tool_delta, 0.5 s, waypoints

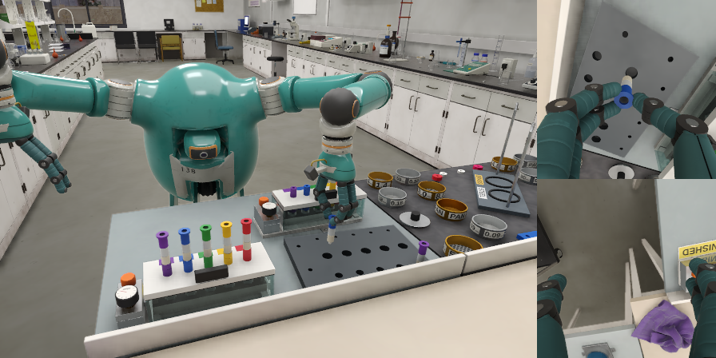R -455 290 603, 0 100 -1, 99 0 15, 126, tips 0 -75 146, 12 74 147, -12 74 147. L 141 397 684, 2 100 -3, -58 4 81, 10, tips 0 14 145, 12 -13 146, -12 -13 147. Camera 527, 0 41 91, 100 -1 0

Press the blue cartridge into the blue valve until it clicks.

R500500500 L444620442497500495490t500491496i500506498m500506498
